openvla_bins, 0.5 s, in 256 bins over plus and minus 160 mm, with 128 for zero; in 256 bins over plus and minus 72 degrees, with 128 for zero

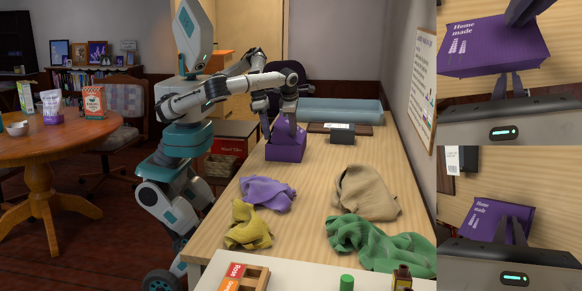R 319 -64 1718, 20 76 61, -25 64 -72, 14. L 217 -42 1792, 23 94 24, -29 31 -91, 15. Base. Camera 609, -3 -95 -31

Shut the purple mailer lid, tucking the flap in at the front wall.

123 140 134 128 128 128 29 108 101 125 128 128 128 29 128 128 128
